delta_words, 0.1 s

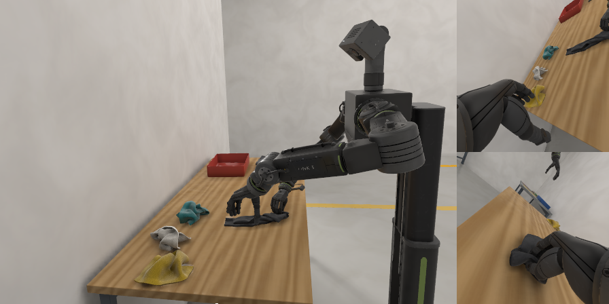R 218 663 1510, -15 96 -23, -52 -27 -81, 1, tips 13 36 102, 17 50 105, 4 51 104, -11 47 102, -24 49 92. L 31 404 915, -6 100 6, 68 8 -73, 66, tips 12 0 104, 18 -78 105, 4 -79 105, -11 -79 102, -23 -80 90. Base. Camera 676, -1 22 98, 100 6 0

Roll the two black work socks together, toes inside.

R left 1 up 1 near 1 tipaway 1 close 1t501509497i499491497m500498499r500500500l500499500 L right 0 open 1t500500500i500500500m500500500r500500500l500500500 B500500500
